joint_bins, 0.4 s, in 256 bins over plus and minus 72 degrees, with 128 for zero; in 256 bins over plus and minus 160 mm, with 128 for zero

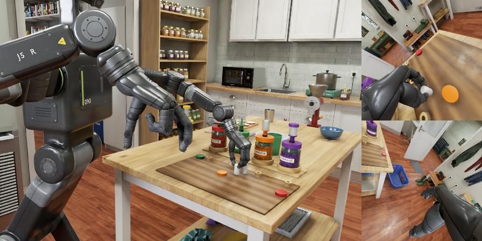R joints 71 81 -48 115 86 -76 18, 416 -364 315, 0 0 -100, 97 26 0, 91, tips 15 -6 124, 24 100 125, 6 100 125, -10 41 66, -21 39 60. L joints 76 56 -97 82 89 -33 -8, 543 296 52, 0 0 -100, -84 54 0, 15, tips 15 -30 124, 24 -60 126, 6 -60 126, -10 -40 61, -21 -39 55. Torso joints 385. Base. Camera 596 -880 480, -24 95 -21, 97 25 3

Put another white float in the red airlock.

128 128 128 128 128 128 128 242 128 128 128 128 128 128 128 128 128 128 128 128 128 128 128 132 131 129 132 127 123 131 0 128 128 128 128 128 128 128 128 128 128 127 126 127 127 126 128 128 128 128
